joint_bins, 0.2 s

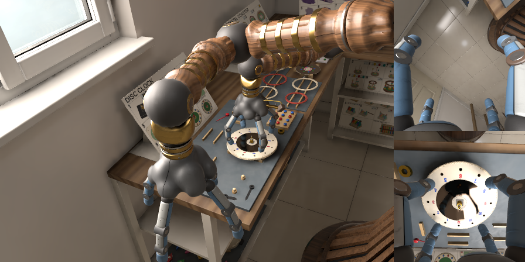R joints 37 42 -92 108 43 -102 22, 534 -20 72, 0 0 -100, 71 71 0, 141, tips 0 -79 179, 83 0 179, 0 81 179, -79 0 179. L joints -18 74 88 124 -77 -101 -14, 446 550 291, 0 0 -100, 0 -100 0, 195, tips 0 110 179, 110 0 179, 0 -110 179, -110 0 179. Torso joints 435. Camera 141 940 867, 45 -67 -59, -87 -48 -11

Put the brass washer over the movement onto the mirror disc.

127 129 130 130 130 125 129 183 128 128 128 127 128 128 128 128 128 128 128 128 128 128 128 128 128 128 128 255 128 128 128 128 128 128 128 128 128 128 128 128 128
